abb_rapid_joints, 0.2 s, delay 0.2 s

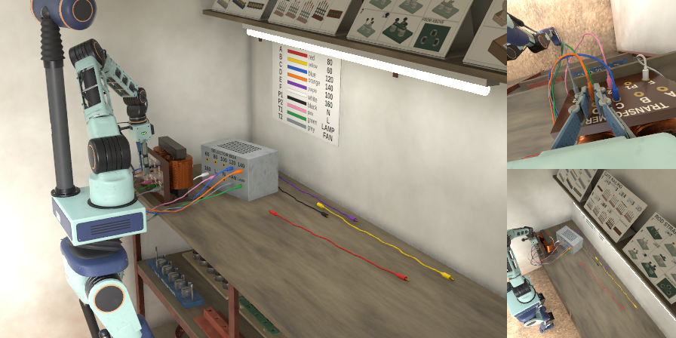R joints -90 41 -37 97 26 49 43, 288 462 129, 9 0 -100, 0 100 0, 12. Torso joints 423. Base. Camera -510 -1988 966, 43 84 -31, 89 -46 -1
MoveAbsJ [-89.6,41.4,-36.8,96.7,25.6,48.7,43.3], vmax, fine, tool0;
g_MoveTo 12.3;
Set_torso [423.1];
Set_base [0.0,0.0,0.0];

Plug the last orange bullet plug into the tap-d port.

MoveAbsJ [-88.1,41.8,-36.5,95.7,25.6,49.2,42.2], vmax, fine, tool0;
g_MoveTo 0.0;
